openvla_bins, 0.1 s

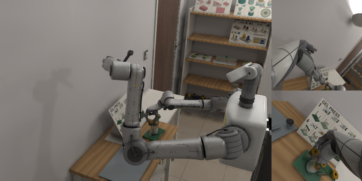R 116 226 2037, -2 90 43, -97 -12 21, 20, tips 16 33 134, 26 69 135, 7 68 134, -11 45 62. L -74 -123 1343, 38 6 92, 85 38 -37, 104, tips 9 10 133, 25 -112 135, 7 -113 135, -11 -113 131. Base. Camera 1252, 3 -90 -44

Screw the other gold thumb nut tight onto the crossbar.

127 128 128 127 166 146 11 128 127 128 128 128 128 128 129 128 128 128 128 128 128 128 128 128 128 255 128 128 128 128 128 128 128 128 128 128 128 128 128 128 128
